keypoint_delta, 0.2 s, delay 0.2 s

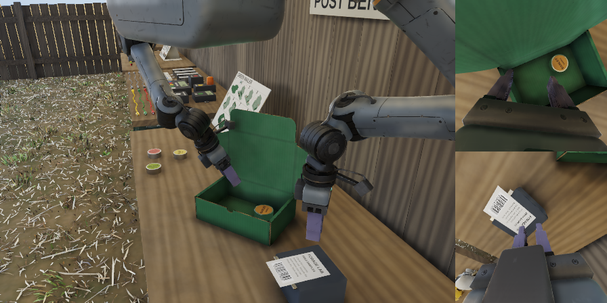R 181 467 631, 0 100 -1, 36 1 93, 22. L -1 496 950, 46 87 20, 39 0 -92, 70. Base. Camera 611, -1 40 92, 100 2 0

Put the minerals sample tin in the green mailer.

R500500500 L419498555502500507493500503 B500500500
